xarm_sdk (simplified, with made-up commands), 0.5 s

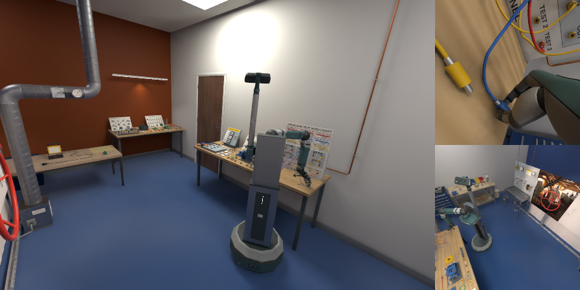R 264 -459 795, -26 -37 -89, 84 -55 -2, 3, tips 16 34 124, 16 59 126, 7 45 62. Base. Camera -1689 20 1711, 92 27 -28, 29 -95 5
arm.set_servo_cartesian([263.9, -458.6, 795.2, -178.9, 26.9, 57.2])
arm.set_gripper_position(30)
arm.move_thumb(15.9, 33.5, 124.1)
arm.move_index(15.7, 58.7, 125.5)
arm.move_middle(6.6, 45.1, 62.4)
base.move(0.0, 0.0, 0.0)

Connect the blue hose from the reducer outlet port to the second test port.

arm.set_servo_cartesian([272.1, -459.7, 794.1, -178.7, 34.0, 64.3])
arm.set_gripper_position(5)
arm.move_thumb(17.0, 45.2, 120.8)
arm.move_index(17.2, 46.7, 121.6)
arm.move_middle(6.6, 45.1, 62.3)
base.move(0.2, 0.0, 0.0)
